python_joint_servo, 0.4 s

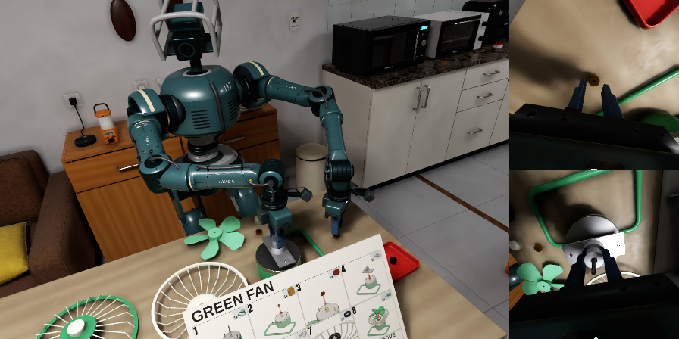R joints 81 17 -79 64 79 -93 -30, 572 -102 127, 0 0 -100, 97 -24 0, 31. L joints 90 14 -116 56 -75 69 64, 585 124 46, 0 0 -100, 42 -91 0, 29. Torso joints 414. Base. Camera 1110 -497 759, -72 46 -52, 58 81 -9
right.servo_j([1.407, 0.303, -1.387, 1.119, 1.371, -1.622, -0.530])
right.gripper.move(0.031)
left.servo_j([1.562, 0.242, -2.019, 0.971, -1.312, 1.204, 1.120])
left.gripper.move(0.029)
torso.move(0.414)
base.move(0.000, 0.000, 0.000)

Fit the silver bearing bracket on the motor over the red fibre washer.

right.servo_j([1.386, 0.300, -1.392, 1.114, 1.358, -1.603, -0.532])
right.gripper.move(0.000)
left.servo_j([1.563, 0.243, -2.019, 0.973, -1.312, 1.203, 1.121])
